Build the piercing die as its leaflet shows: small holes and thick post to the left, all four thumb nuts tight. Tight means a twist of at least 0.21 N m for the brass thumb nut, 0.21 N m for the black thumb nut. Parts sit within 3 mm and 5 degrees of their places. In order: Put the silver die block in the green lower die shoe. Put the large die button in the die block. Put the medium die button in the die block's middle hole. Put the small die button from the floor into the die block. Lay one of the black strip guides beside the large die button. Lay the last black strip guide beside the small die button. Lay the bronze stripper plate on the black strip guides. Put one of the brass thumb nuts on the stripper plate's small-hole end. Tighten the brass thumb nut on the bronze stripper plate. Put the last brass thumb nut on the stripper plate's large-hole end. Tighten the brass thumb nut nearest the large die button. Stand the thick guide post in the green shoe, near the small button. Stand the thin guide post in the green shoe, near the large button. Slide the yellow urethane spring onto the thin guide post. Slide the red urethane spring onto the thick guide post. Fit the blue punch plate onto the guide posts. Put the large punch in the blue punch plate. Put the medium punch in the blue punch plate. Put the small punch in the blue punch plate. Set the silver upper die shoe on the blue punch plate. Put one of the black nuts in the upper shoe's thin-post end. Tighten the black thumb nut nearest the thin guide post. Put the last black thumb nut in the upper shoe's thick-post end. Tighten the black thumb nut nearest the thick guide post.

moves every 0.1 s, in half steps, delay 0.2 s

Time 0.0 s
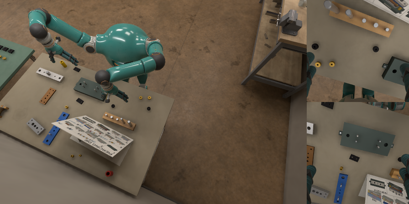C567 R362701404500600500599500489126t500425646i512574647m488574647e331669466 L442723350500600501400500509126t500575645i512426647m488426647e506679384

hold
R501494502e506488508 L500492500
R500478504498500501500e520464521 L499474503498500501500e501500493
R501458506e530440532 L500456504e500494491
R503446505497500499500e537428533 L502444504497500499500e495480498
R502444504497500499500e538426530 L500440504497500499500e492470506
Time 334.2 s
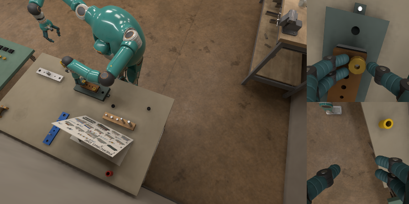C567 R307733489499600499439499421053t500464645i512534646m488534646e313675564 L364766409500600500523500597027t500522645i512478646m488478646e431706375

Lt500500501i500506500m500506500
L500502500500502500500t500501500i500502500m500506500
L500502500500510500500t500493497i500505498m500505498
L501500502500518500500t500482492i500513495m500511495
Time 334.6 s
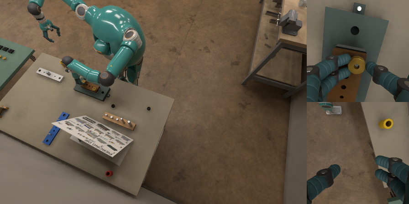C567 R307733489499600499439499421053t500464645i512534646m488534646e313675564 L364766409500600500524500597022t500521646i512481647m488482647e431706375

L501500502500520500500t500472487i500520491m500518492
L501500502500520500500t500475488i500521491m500518492
L500498500500522500500t500482492i500517493m500513494
L500498500500522500500t500480491i500519492m500515494
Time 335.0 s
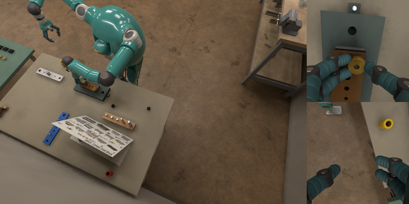C567 R307733489499600499439499421053t500464645i512534646m488534646e313675564 L364766409500600500536500593017t500517645i512482647m488484646e431706375

L500498500500520500500t500477489i500521491m500517493
L498498501500520500500t500475487i500523490m500519492
L498498501500522500500
L498498501500520500500m500518492
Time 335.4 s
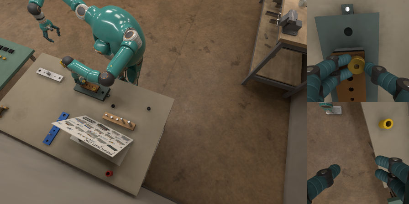C567 R307733489499600499439499421053t500464645i512534646m488534646e313675564 L365766409500600500550500587016t500517645i512482647m488485646e431706375

L498498501500516500500
L498498501500512500500
L498498501500508500500
L498498501500508500500
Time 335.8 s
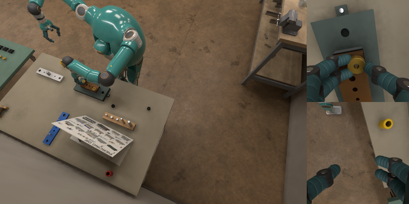C567 R307733489499600499439499421053t500464645i512534646m488534646e313675564 L365766408500600500560500580015t500517644i512482647m488486646e431706375

L498498501500510500500
L500500500500498500500
hold
hold
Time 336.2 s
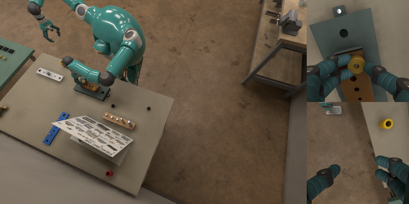C567 R307733489499600499439499421053t500464645i512534646m488534646e313675564 L365766408501600500563500577015t500517644i512482647m488486646e431706375

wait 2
L500500500500502500500t500480490i500519492m500513494
Lt500492497i500508498m500505498
Lt500501500i500499500m500499500
Lt500502500i500498500m500498500
Lt500503500i500497500m500497500
Lt500504500i500497500m500496500
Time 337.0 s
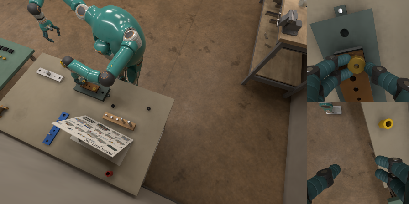C567 R307733489499600499439499421053t500464645i512534646m488534646e313675564 L365766408500600500562500579018t500518645i512480647m488485646e431706375

Lt500505500i500496499m500493500
Li500497500m500492501
Lt500502501i500499500m500495501
hold
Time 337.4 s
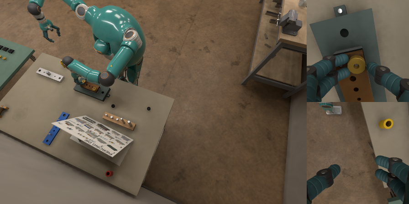C567 R307733489499600499439499421053t500464645i512534646m488534646e313675564 L365766408500600500562500578027t500523645i512477646m488480646e431706375

hold
L500494500
L500488500
L500478500
L500472500
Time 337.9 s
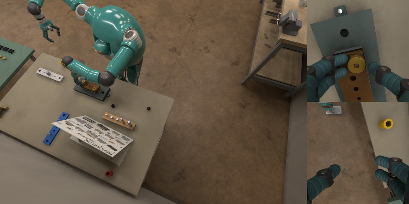C567 R307733489499600499439499421053t500464645i512534646m488534646e313675564 L365765408500600500562500578031t500524646i512476647m488476647e431706375

L500480500
hold
hold
L511486489t500501500
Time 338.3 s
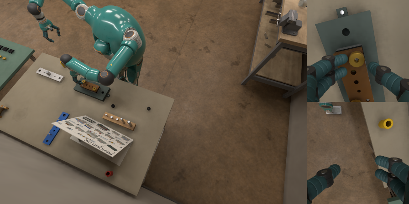C567 R307733489499600499439499421053t500464645i512534646m488534646e313675564 L365761408500600499562500578031t500524646i512476647m488476647e431703375

L529472475500498500500
L551466455500492500500
L570466436500490500500
L576470429502488499500
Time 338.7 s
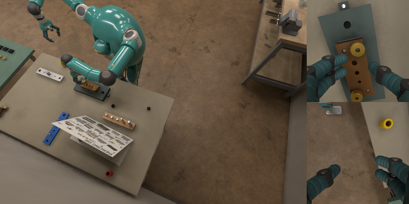C567 R307733489499600499439499421053t500464645i512534646m488534646e313675564 L369757405500600499561500579031t500525646i512477647m488476647e434702373

L578474427502488499500
L578476430500488500500
L579478429499488498500
L579478429499488498500
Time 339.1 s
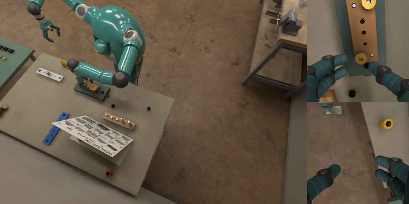C567 R307733489499600499439499421053t500464645i512534646m488534646e313675564 L386751389500600500553500585032t500525646i512477647m488476647e454698367

L579480429502488499500
L578482427502486499500e587480511
L578484427500486500500e581478516
L579482426500488500500
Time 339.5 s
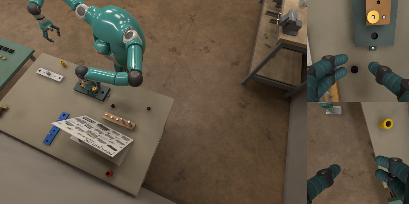C567 R307733489499600499439499421053t500464645i512534646m488534646e313675564 L404746374500600501545499589032t500525646i512477647m488476647e475695367

L579484426499488498500
L579486426499488498500
L578486427500488500500
L579488429500486500500
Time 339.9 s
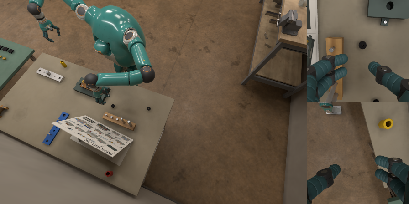C567 R307733489499600499439499421053t500464645i512534646m488534646e313675564 L421742357500600500536500593032t500525646i512477647m488476647e492691371

L579490426499486498500
L579492426499488498500
L579492426500488500500
L582496427500488500500
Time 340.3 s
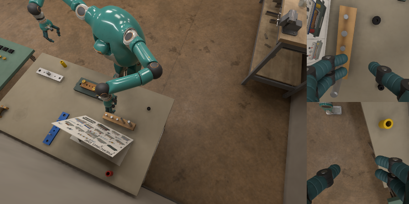C567 R307733489499600499439499421053t500464645i512534646m488534646e313675564 L439740341500600501527499596032t500525646i512477647m488476647e503689376

L579500429499488498500e512492509
L563508444499490498500
L544512459497492500500
L521514479
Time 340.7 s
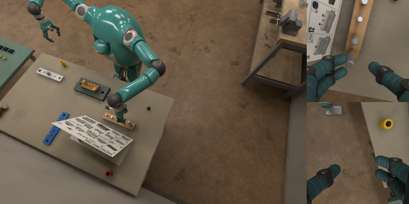C567 R308733489499600499439499421053t500464645i512534646m488534646e313675564 L456739326500600501518499598032t500525646i512477647m488476647e507688379

hold
hold
hold
hold
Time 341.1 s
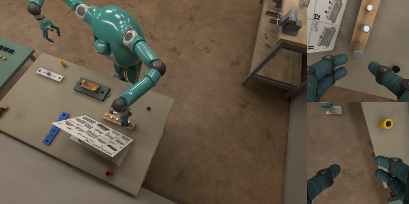C567 R307733489499600499439499421053t500464645i512534646m488534646e313675564 L460741322500600501516499599032t500525646i512477647m488476647e508689379

L498522501
L497544502500502500500
L497558502
L499560498
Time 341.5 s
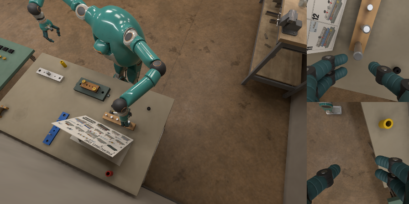C567 R307733489499600499439499421053t500464645i512534646m488534646e313675564 L460743322500600500516500599032t500525646i512477647m488476647e508689379

L500548500
L500532500
L500516500500500500500
hold
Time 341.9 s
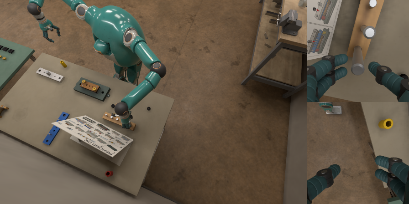C567 R307733489499600499439499421053t500464645i512534646m488534646e313675564 L460755322500600501516499599032t500525646i512477647m488476647e508692379

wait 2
Lt500495500i500505500m500505500
hold
Lt500495500i500505500m500506500
Lt500495500i500505500m500506500
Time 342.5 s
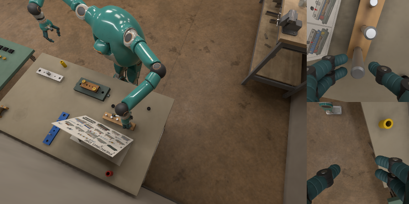C567 R307733489499600499439499421053t500464645i512534646m488534646e313675564 L460757322500600501516499599030t500524646i512477647m488477647e508693378

Lt500495500i500505500m500506500
Lt500495500i500505500m500506500
Lt500495500i500505500m500506500
Lt500499500i500505500m500503500
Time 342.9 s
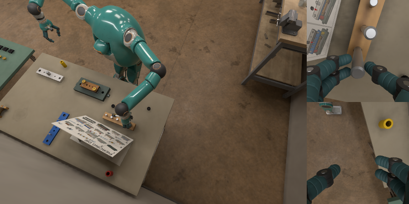C567 R307733489499600499439499421053t500464645i512534646m488534646e313675564 L460757322501600501516499599017t500518646i512483647m488484647e508693378

Li500506500m500501500
Lt500493497i500504498m500506497
Lt500482492i500510495m500513494
Lt500478490i500512494m500516493
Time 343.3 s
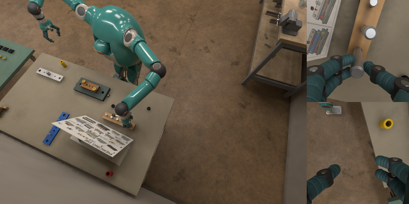C567 R307733489499600499439499421053t500464645i512534646m488534646e313675564 L460757322501600500516499599013t500517646i512488647m488486648e508693378

hold
Lt500481491i500513494
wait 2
L500492500
L500482500
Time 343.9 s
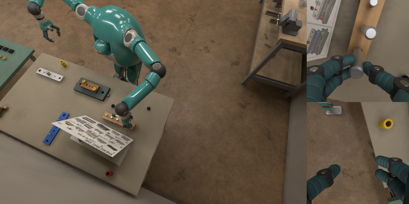C567 R307733489499600499439499421053t500464645i512534646m488534646e313675564 L460757322501600500516499599009t500514645i512489646m488488647e508693378

L500472500
L500468500
L500462500500502500500t500479490i500515494m500517493
L500460503t500477488i500517492m500519491
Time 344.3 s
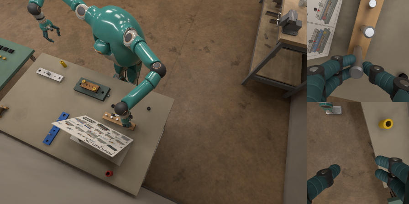C567 R307733489499600499439499421053t500464645i512534646m488534646e313675564 L460753322500600501516499599009t500514645i512489646m488487647e508692379

L498464517t500475486i500518491m500521490
L492470536
L486476564
L480478586i500519491
